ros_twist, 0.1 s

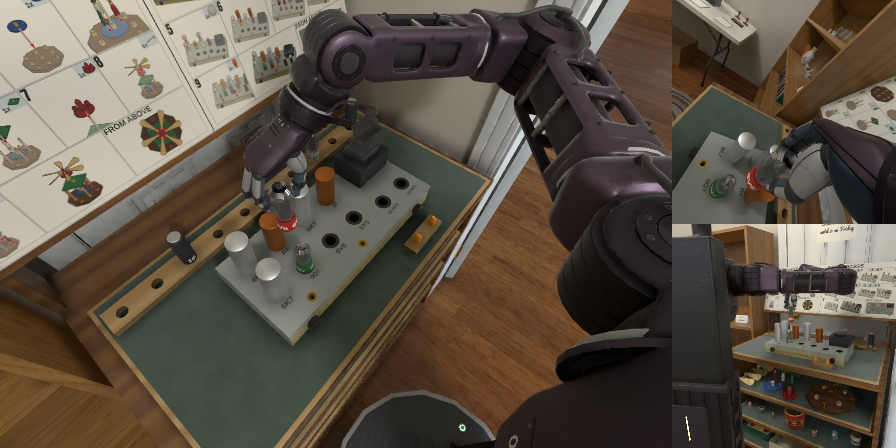R 419 -280 240, 0 0 -100, 69 72 0, 29, tips 13 18 104, 20 61 105, 4 60 105, -9 36 47, -18 35 43. Base. Camera 255 -15 614, 17 -54 -83, -96 -29 -1

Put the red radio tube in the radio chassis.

twist: {linear: {x: -0.108, y: -0.125, z: -0.145}, angular: {x: 0.01, y: -0.05, z: 0.34}}
gripper: {position: 0.014}
thumb: {thumb_x: 0.000, thumb_y: 0.000, thumb_z: 0.000}
index: {index_x: 0.000, index_y: 0.000, index_z: 0.000}
middle: {middle_x: 0.000, middle_y: 0.000, middle_z: 0.000}
ring: {ring_x: 0.000, ring_y: 0.000, ring_z: 0.000}
little: {little_x: 0.000, little_y: 0.000, little_z: 0.000}
cmd_vel: {linear: {x: 0.000, y: 0.000}, angular: {z: 0.00}}
